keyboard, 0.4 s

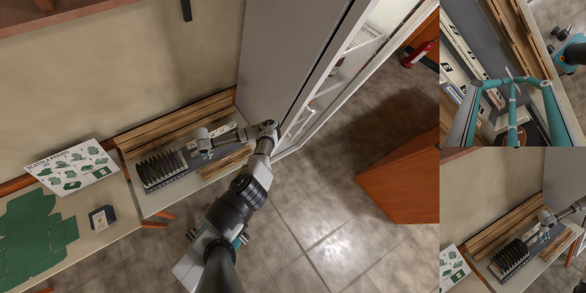R -88 1153 478, 6 100 -1, -51 2 -86, 0, tips 0 -6 199, 6 3 199, -5 2 199. Base. Head -49 64. Camera 1270, 0 90 43, 100 0 0

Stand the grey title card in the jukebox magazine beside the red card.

> a3 f25 w49 l1 z2
